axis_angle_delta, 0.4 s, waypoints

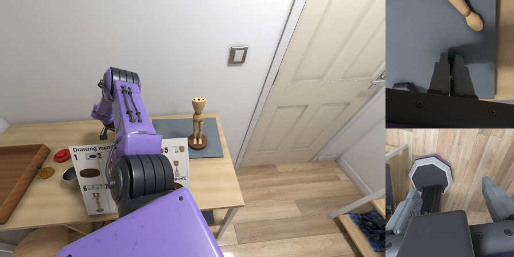R 435 -300 371, 0 0 -100, 0 -100 0, 94. L 32 777 38, 22 11 -97, -62 78 -5, 9. Base. Head 62 47. Camera 88 71 723, 32 61 -73, 88 -47 0

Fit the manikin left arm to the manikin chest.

right position: 0.0 -0.1 0.0
left position: 0.1 0.0 1.1; rotation: 0.39 -0.92 0.03 0.7; gripper: 0.0
base: 0.0 0.0 0.0
